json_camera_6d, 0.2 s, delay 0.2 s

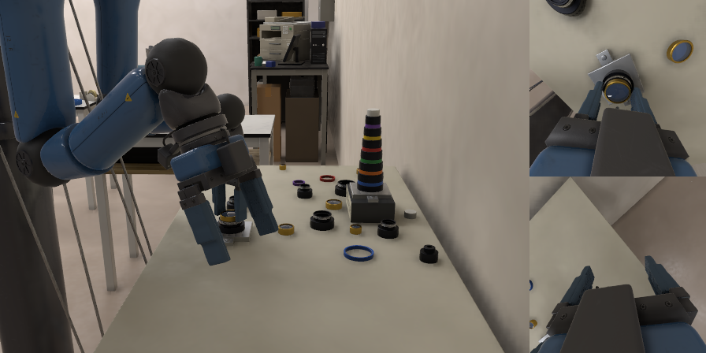R -27 77 673, 36 93 4, -56 25 -79, 94. L -76 78 1194, 1 95 30, 77 18 -61, 53. Base. Camera 480, -1 -95 -30
{"right": {"position": [-0.027, 0.077, 0.673], "rotation": [0.748, -0.262, -0.610, -0.557, 0.254, -0.791], "gripper": 0.094}, "left": {"position": [-0.076, 0.078, 1.194], "rotation": [0.639, -0.237, 0.732, 0.769, 0.181, -0.613], "gripper": 0.053}, "base": [0.000, 0.000, 0.000]}

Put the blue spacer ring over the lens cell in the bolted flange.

{"right": {"position": [-0.027, 0.077, 0.673], "rotation": [0.748, -0.262, -0.610, -0.557, 0.254, -0.791], "gripper": 0.094}, "left": {"position": [-0.072, 0.067, 1.189], "rotation": [0.622, -0.241, 0.745, 0.783, 0.176, -0.597], "gripper": 0.074}, "base": [0.000, 0.000, 0.000]}
